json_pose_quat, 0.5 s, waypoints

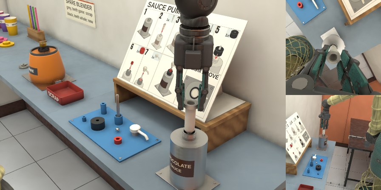R 463 -538 239, 0 0 -100, -1 -100 0, 32. Camera -241 -538 599, 88 14 -45, 15 -99 -2
{"arm": {"position": [0.463, -0.538, 0.239], "rotation": [0.000, 1.000, -0.004, 0.002], "gripper": 0.032}}

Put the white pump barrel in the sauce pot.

{"arm": {"position": [0.464, -0.538, 0.184], "rotation": [0.000, 1.000, 0.000, 0.000], "gripper": 0.028}}
